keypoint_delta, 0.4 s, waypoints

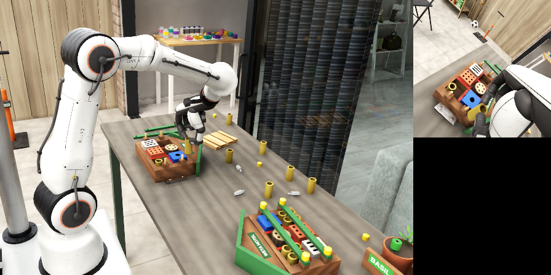R -36 579 1137, 2 100 0, -61 1 80, 8, tips 24 45 154, 25 85 156, 9 64 89, -14 60 80, -31 60 73. Base. Camera 720, 2 44 90, 100 -4 0

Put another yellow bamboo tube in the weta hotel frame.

R440488513497500511500499491t501507497i501493497m500499500r500499500l500500500
